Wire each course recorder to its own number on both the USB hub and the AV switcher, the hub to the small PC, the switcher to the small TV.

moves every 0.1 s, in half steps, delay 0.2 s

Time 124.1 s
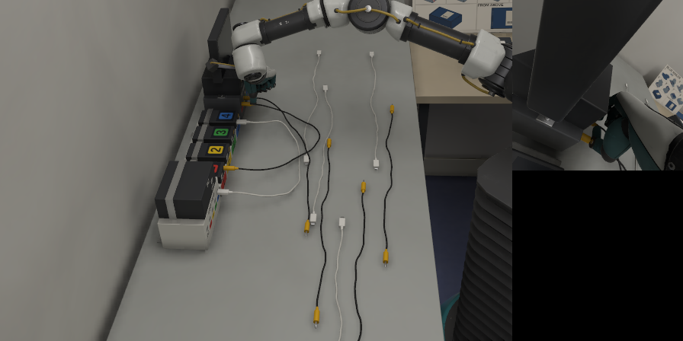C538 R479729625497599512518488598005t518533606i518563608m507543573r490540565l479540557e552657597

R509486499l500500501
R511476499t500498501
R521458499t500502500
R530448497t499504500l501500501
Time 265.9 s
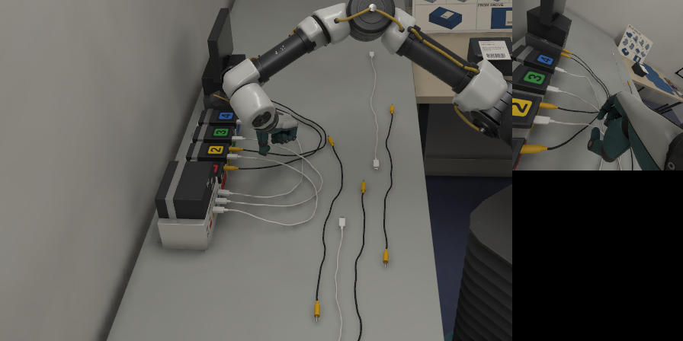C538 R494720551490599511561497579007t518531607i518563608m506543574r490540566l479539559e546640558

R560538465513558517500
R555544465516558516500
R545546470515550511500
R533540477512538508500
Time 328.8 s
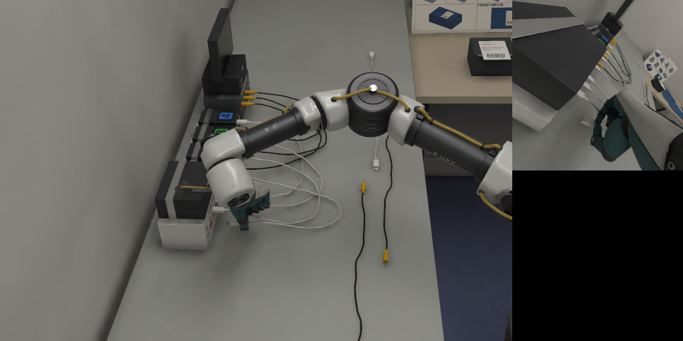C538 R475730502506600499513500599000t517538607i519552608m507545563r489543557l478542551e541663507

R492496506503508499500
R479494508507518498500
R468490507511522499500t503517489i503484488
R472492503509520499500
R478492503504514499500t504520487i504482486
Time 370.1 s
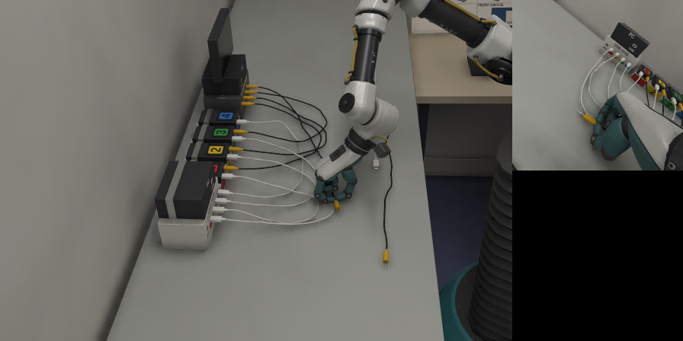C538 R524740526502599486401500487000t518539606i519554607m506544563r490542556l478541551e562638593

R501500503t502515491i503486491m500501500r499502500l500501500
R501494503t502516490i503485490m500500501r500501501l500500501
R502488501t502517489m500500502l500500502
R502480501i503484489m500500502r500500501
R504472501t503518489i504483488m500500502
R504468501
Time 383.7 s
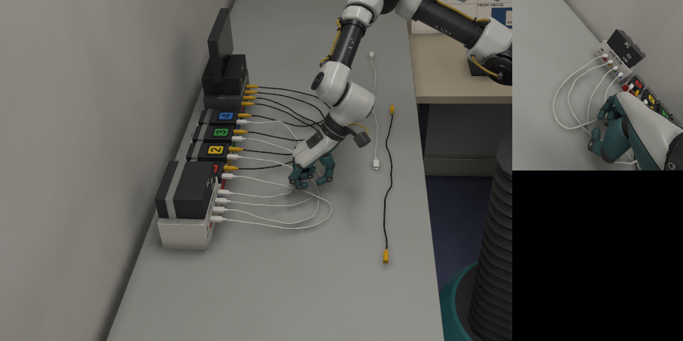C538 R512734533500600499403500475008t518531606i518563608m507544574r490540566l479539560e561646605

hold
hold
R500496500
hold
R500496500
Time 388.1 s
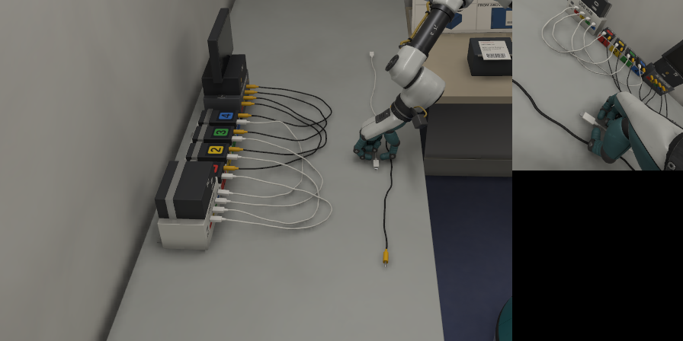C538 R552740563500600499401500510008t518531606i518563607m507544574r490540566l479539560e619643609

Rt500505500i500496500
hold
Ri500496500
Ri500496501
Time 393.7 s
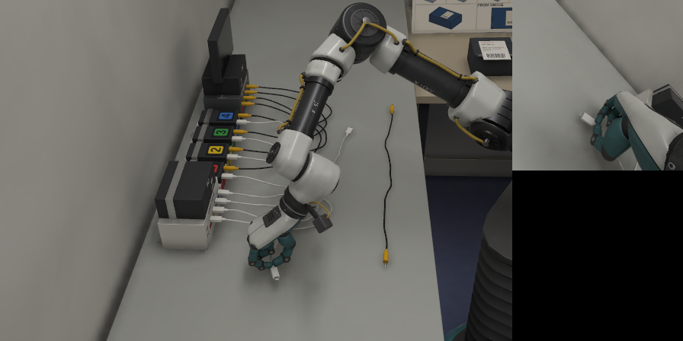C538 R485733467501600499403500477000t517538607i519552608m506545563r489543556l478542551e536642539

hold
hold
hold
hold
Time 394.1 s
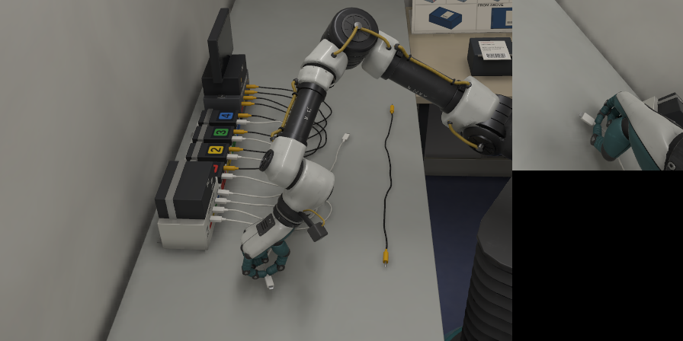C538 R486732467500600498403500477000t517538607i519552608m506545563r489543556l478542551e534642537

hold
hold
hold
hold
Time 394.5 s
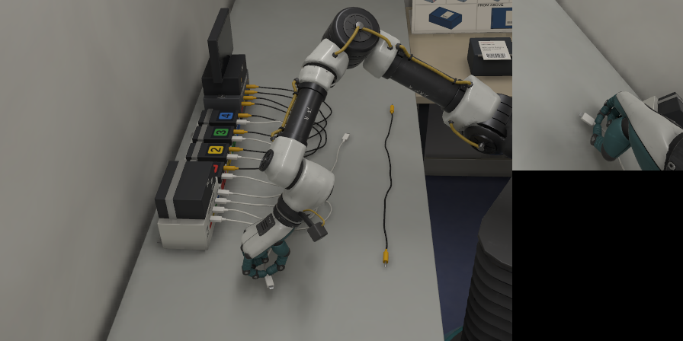C538 R485733466500600499403500477000t517538607i519552608m506545563r489543556l478542551e534642536

hold
hold
R502494507500514500500
R501492515502530501500
R501490521502546501500
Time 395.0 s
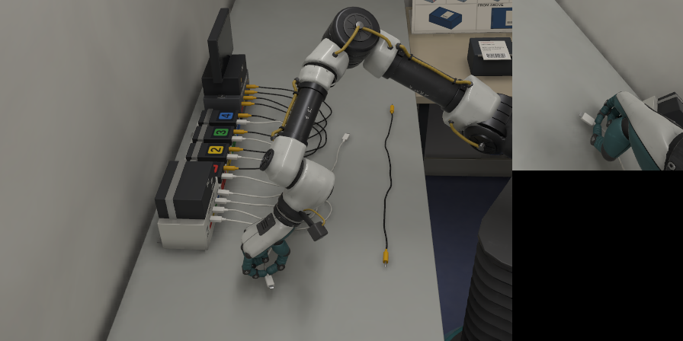C538 R485733467500600499403500477000t517538607i519552608m506545563r489543556l478542551e534642536

R502490526502556501500
R502488528502560501500
R499490529502562501500
R497490528503562499500
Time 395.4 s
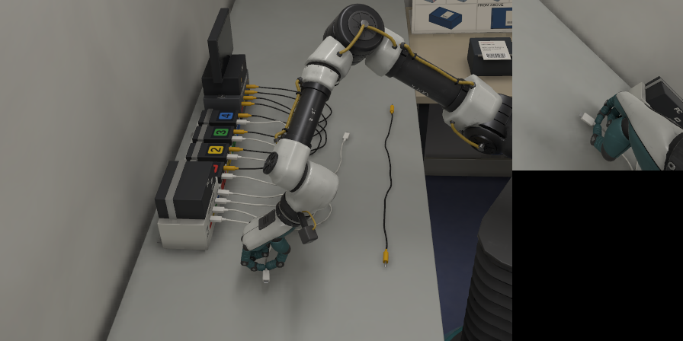C538 R485732471500600499400500509000t517538607i519552608m506545563r489543556l478542551e536636528

R498490531503562499500
R497488530503562499500
R497490530503562499500
R495490530503562499500
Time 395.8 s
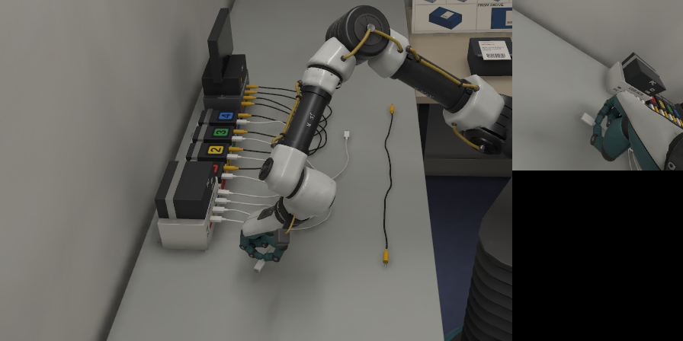C538 R484730477500600500413500550000t517538607i519552608m506545563r489543556l478542551e536635521

R495492530503560499500
R495490530503560499500
R494492532503560499500
R490492530501562498500
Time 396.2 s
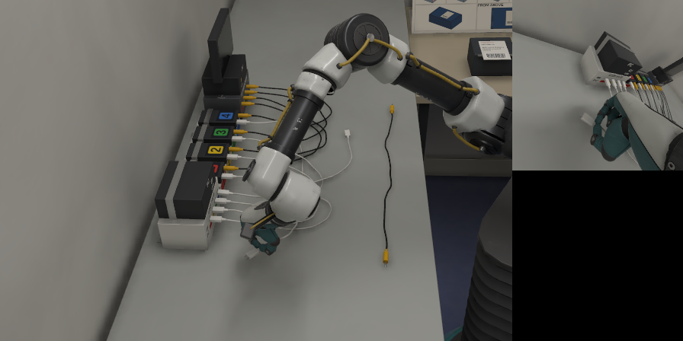C538 R483729483502600501442500581000t517538607i519552608m506545563r489543556l478542551e534637516

R488494532501562498500
R486494531501560498500
R481496532501558498500
R474500527501548498500
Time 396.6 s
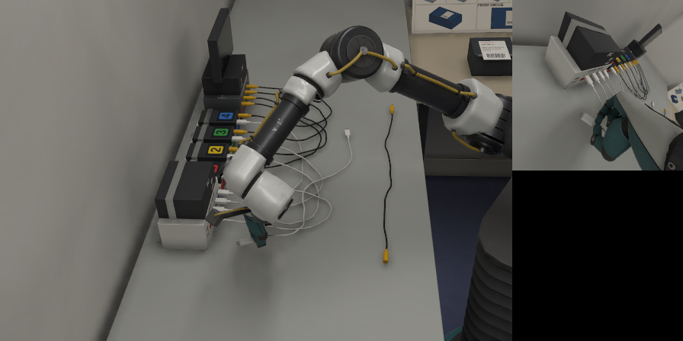C538 R480728489504600501480500598000t517538607i519552608m506545563r489543556l478542551e531642514

R472504521501536498500
R482502511500518500500t503517489i504484488
R494498504t502516490i503485489
hold
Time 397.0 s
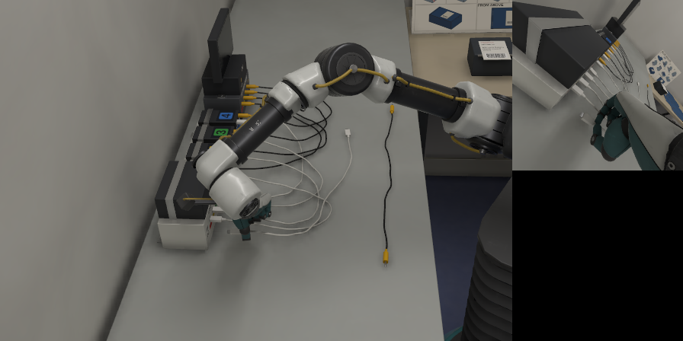C538 R475729494505600500511500599000t517538607i519552608m506545563r489543556l478542551e528648512

R504496501500500500500
hold
hold
hold
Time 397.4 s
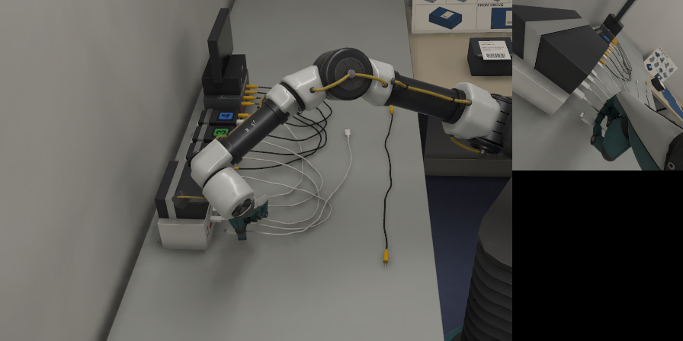C538 R475729494505600500512500599000t517538607i519552609m506545563r489543556l478542551e528648512

hold
hold
hold
hold
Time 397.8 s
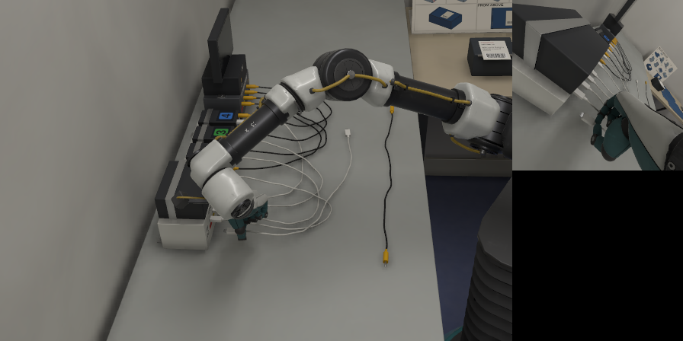C538 R474729494505600500512500599000t517539607i519552609m506545563r489543556l478542551e528648512

hold
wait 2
R488496505494502498500
R474494508491504495500
R469494511490504493500
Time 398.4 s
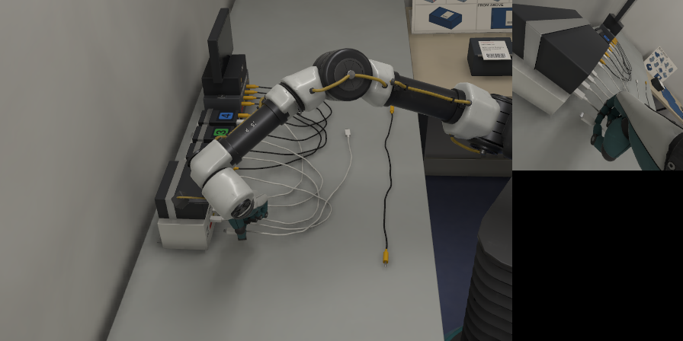C538 R474729494506600499512501599000t517539607i519552609m506545563r489543556l478542551e527649512

R474494508490504493500
R481494507
R488494505
R496494501499500502500
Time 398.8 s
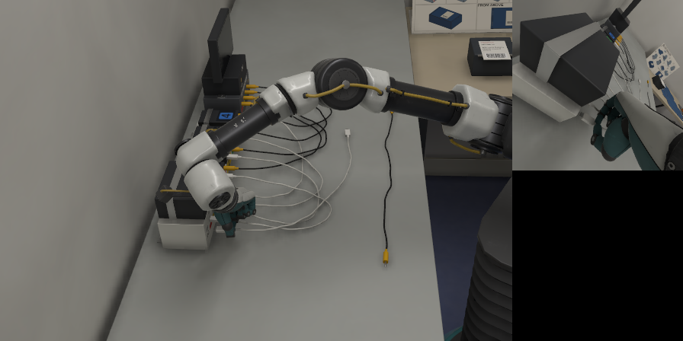C538 R467729496510599492515507599000t517539607i519552609m506545563r489543556l478542551e525653511

R500496500
hold
hold
hold
hold
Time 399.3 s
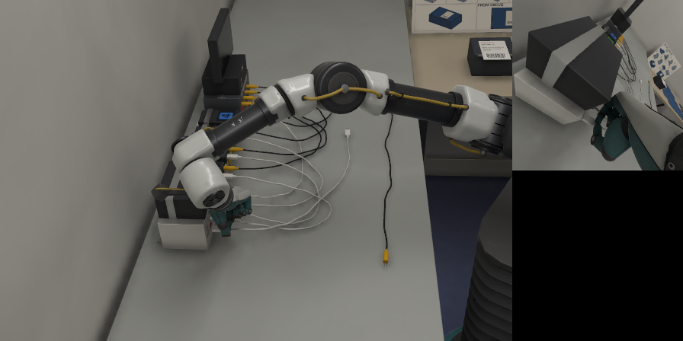C538 R467729496510599492515507599000t517539607i519552609m506545563r489543556l478542551e525654511

R506496502
hold
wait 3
R500496500
R497496501498500499500
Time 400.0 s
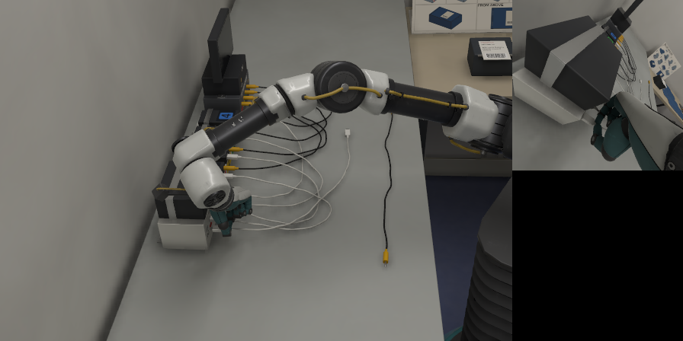C538 R467729496510599492515507599000t517539607i519552609m506545563r489543556l478542551e525654511

R497496501
R497496501
hold
R498496499
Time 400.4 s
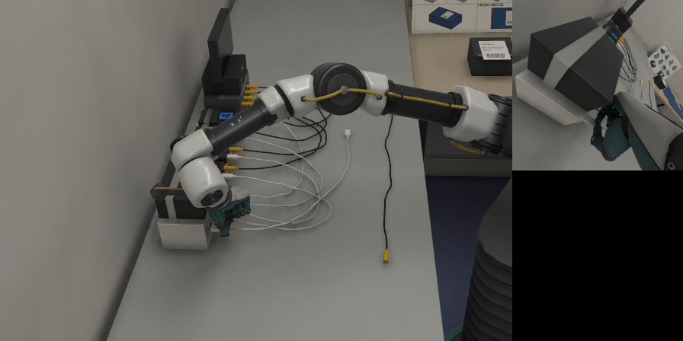C538 R466729496510599491515507599000t517539607i519552609m506545563r489543556l478542551e525655511

R497496501t503517489i503484488
R497496501t504520487i505481485
Rt504522484i505479482
Rt505525481i506477479
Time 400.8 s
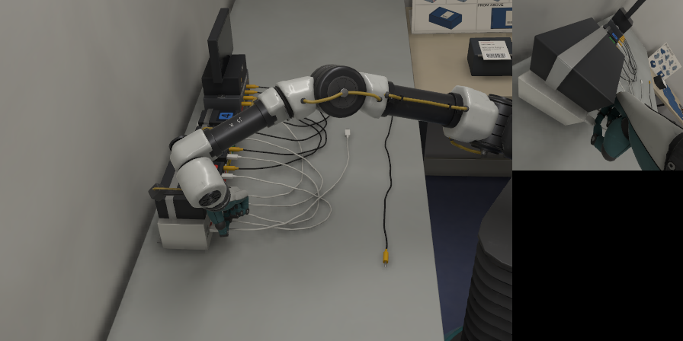C538 R465729496510599491515508599000t516539607i519552609m506545562r489543556l478542551e525655510

R499496502t506527478i507475476
Rt506529475i507473473
hold
R497496503
R492496504
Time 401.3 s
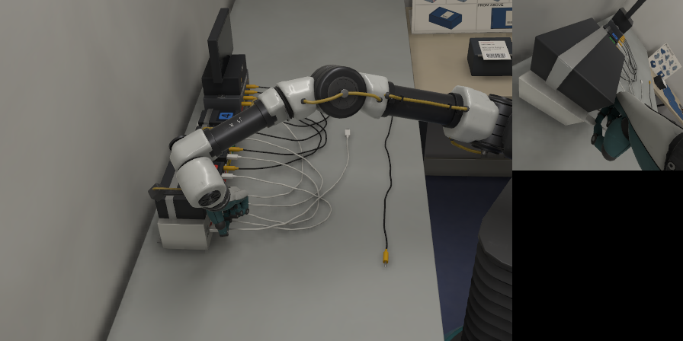C538 R465729496510599491515508599000t516540607i519553609m506545562r489543556l478542551e525655510

R491496503
R491496501
R489496501
hold
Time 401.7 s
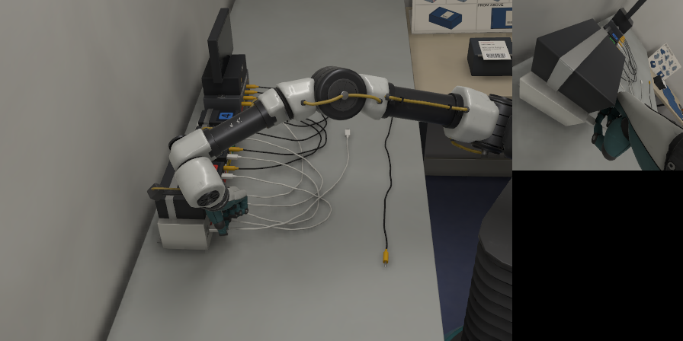C538 R465729496511599491515507599000t516541607i519553609m506545562r489543556l478542551e524656509

R489496503t507528475i508471472
R489496503
R487496502
hold
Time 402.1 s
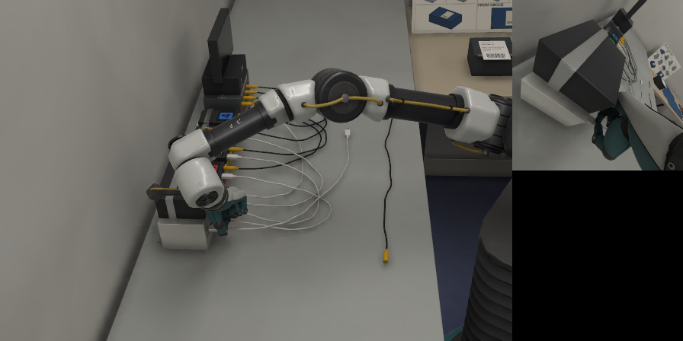C538 R464729496511599491515507599000t516541607i519554609m506545562r489543556l478542551e524657508

hold
R490496505
hold
hold
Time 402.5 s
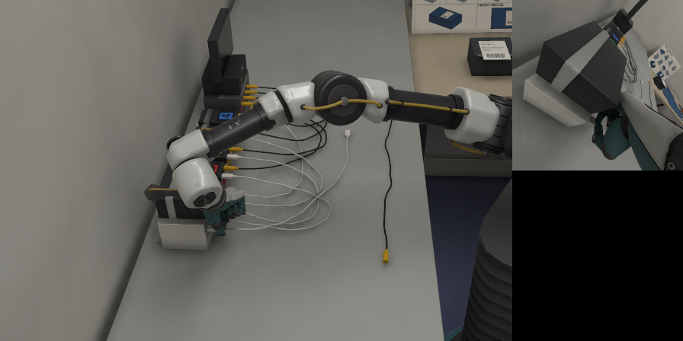C538 R464729496511599491515507599000t516542607i519554609m506545562r489543556l478542551e524658508

R499496502500500500500
Ri508471472
R501496503500498500500t506521484i506477481m500500503r500499501l501500501
R503496503t503505495i502494493m500499506r500499504l501498505
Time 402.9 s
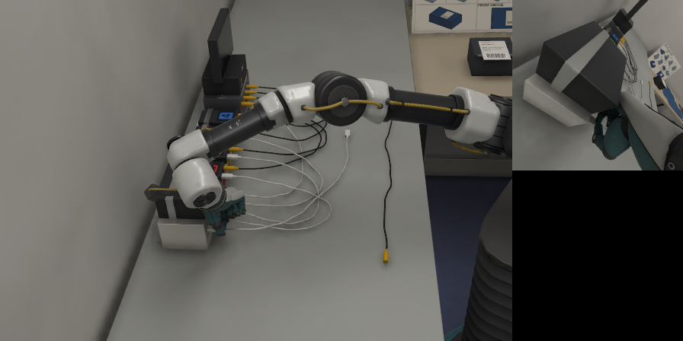C538 R464729496511599491516507598000t516541607i519554609m506545562r489543556l478542551e524658508

R504496501t502492499i500507498m500499506r500498505l501498507
R504496501t502490500i499510499m500499509r500498508l501498506
Rt501489501i498510500m500500506
R508496502t500495501i498509501m500500502r501499503l500500502
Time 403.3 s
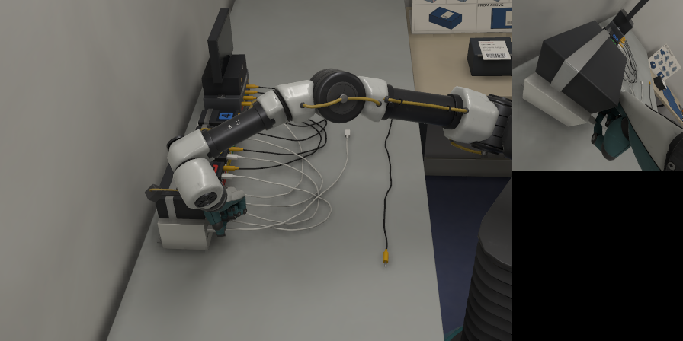C538 R464729496511599491515507599000t518538605i519556607m506543569r490542561l479539556e524657508

R508494501m500500501r500500502
R508490501i500499500r500500501l500500501
R508482501
R511472499
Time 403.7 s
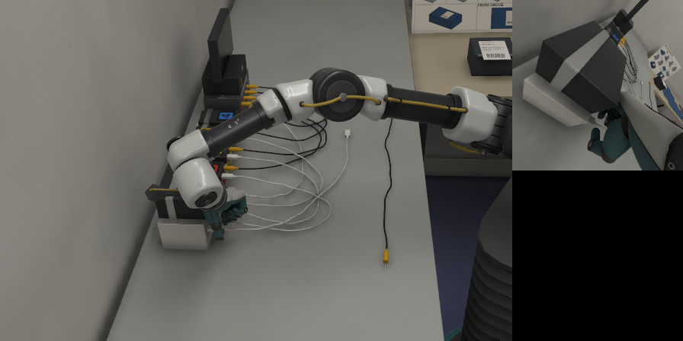C538 R464729496511599491515507599009t518531607i517566608m507543573r490540566l478539559e525656509

R520458498i500498500
R530450497
R525460500
hold
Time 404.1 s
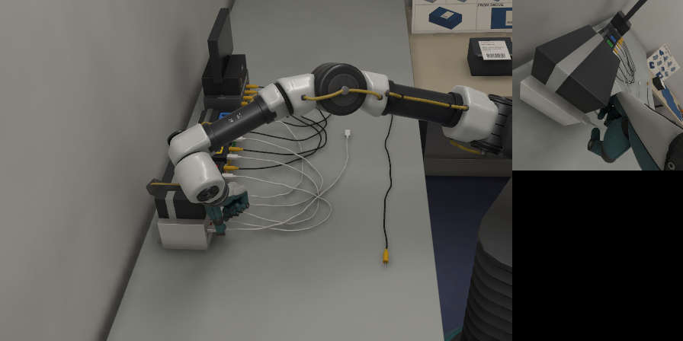C538 R466723495511599491515507599007t518531607i518563608m507543574r490540566l478539559e526651512

hold
hold
hold
R523488501501512503500i500501500
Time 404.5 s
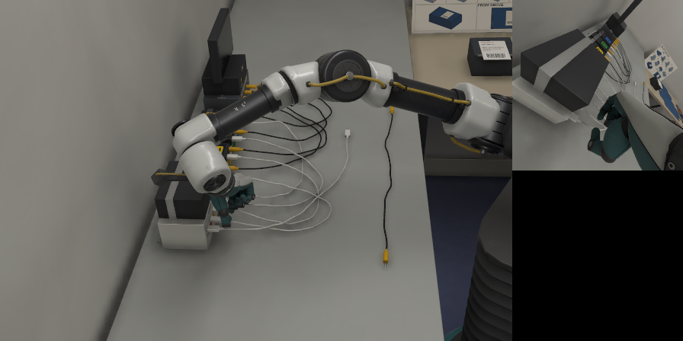C538 R468720495511599491515507599007t518531607i518563608m507543574r490540566l478539559e527650512

R544484501503524503500
R564484504503538503500
R570492506505546504500
R573500507505552504500
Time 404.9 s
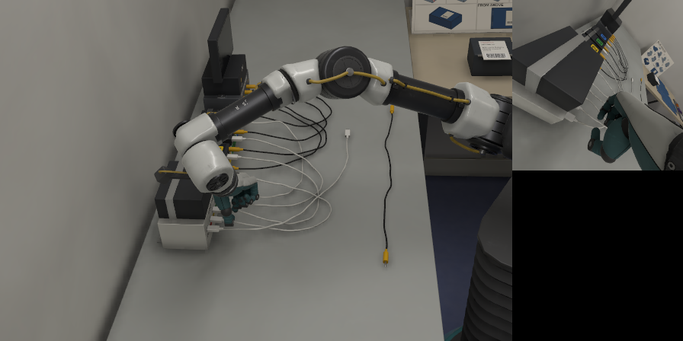C538 R475718495508599491529506596007t518531607i518564608m507543574r490540566l478539559e528647516

R572506504505554504500
R568510505505556504500
R565516506508558502500
R563522508508556502500
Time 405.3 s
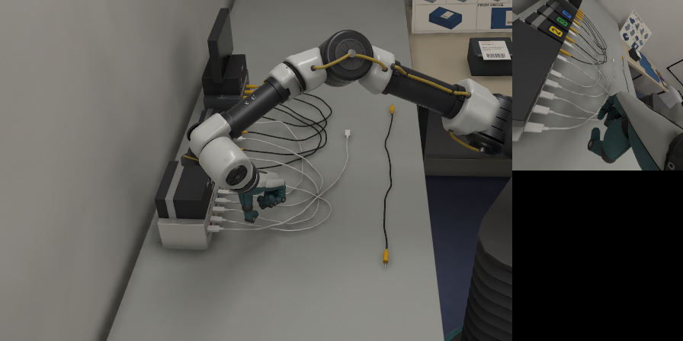C538 R488720496502600493561504579007t518531607i518564608m507543574r490540566l478539559e530646526

R561528507506558500500
R558534508506558500500
R552538508506556500500
R542538507506548500500
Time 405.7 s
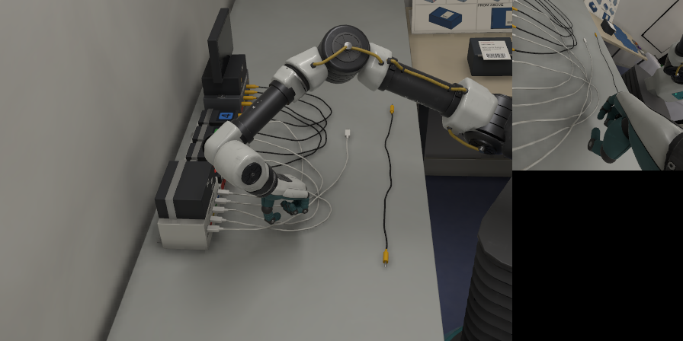C538 R500726498499600498587502550007t518531607i518564608m507543574r490540566l478539559e529651536

R532534506504538499500
R518520504503520499500
R510506501
hold
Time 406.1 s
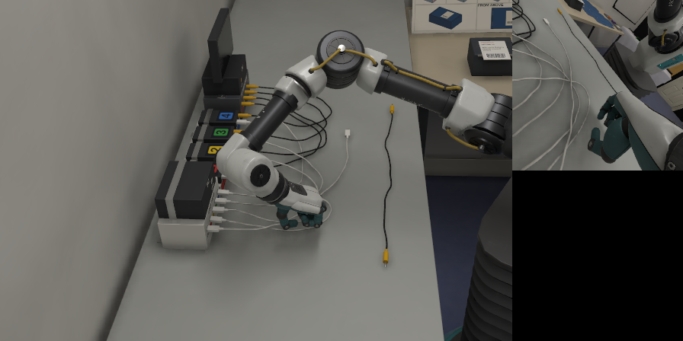C538 R506733499499600502596500526007t518531607i518564608m507543574r490540566l478539559e529659543

R504496501500500500500
R502496501
B497499496
B487497485
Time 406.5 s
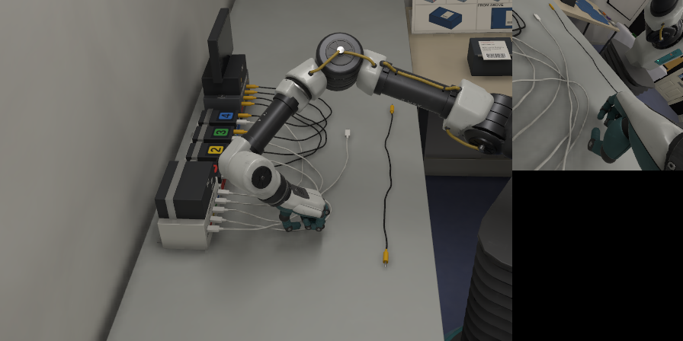C538 R506733499500600502597500525007t518531607i518564608m507543574r490540566l478539559e529659543

B473494469
B460491454
B450490443
B443489436
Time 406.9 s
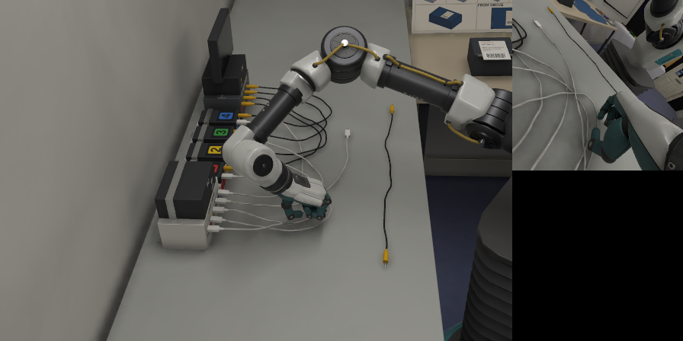C538 R512733524500600502599500516007t518531607i518564608m507543574r490540566l478539559e537659562

B442489435
B447489439
B454491447
B465493459
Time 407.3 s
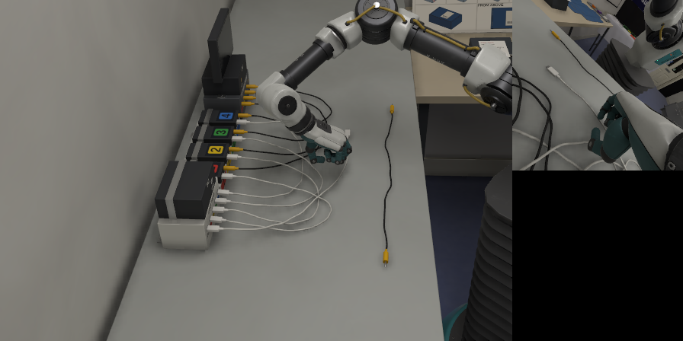C538 R528733564500600502600500500007t518531607i518564608m507543574r490540566l478539559e561659601

B479496475
hold
hold
hold
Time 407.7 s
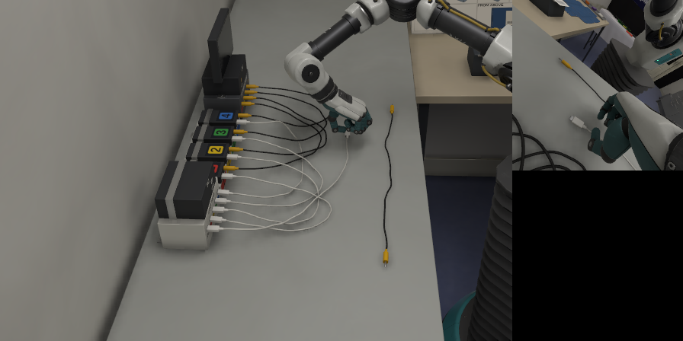C538 R539733583500600501600500491007t518531607i518564608m507543574r490540566l478539559e574658616

hold
hold
hold
hold
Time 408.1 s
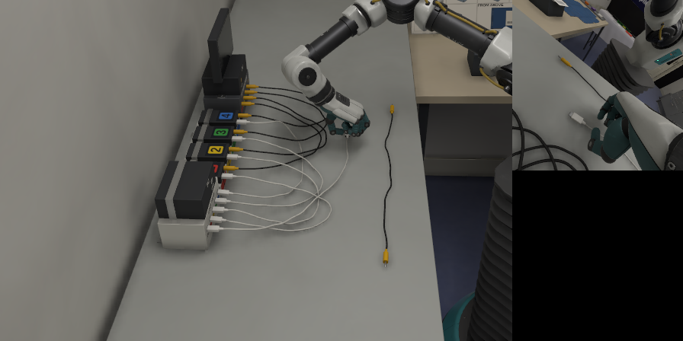C538 R538733582500600502600500492007t518531607i518564608m507543574r490540566l478539559e574659616

hold
hold
hold
hold
